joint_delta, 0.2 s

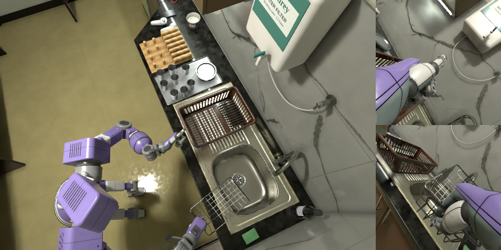R joints 74 47 -32 103 74 -70 -9, 561 -170 1052, 17 14 -98, 68 70 22, 0, tips 18 49 121, 24 54 126, 5 42 120, -10 44 55. L joints 42 41 -28 133 149 70 -29, 554 217 1139, 93 -36 5, -36 -93 -5, 0, tips 65 -95 80, 23 -40 59, 5 -38 56, -12 -36 48. Torso joints 448. Base. Camera 539 -118 2293, 1 35 -94, 100 -9 -2

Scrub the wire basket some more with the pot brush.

R504517513494489496534500t501524486i495481492m500495497r500499500 L500500500500500501500500t499499500i499497498m500495498r500498498 B500500500
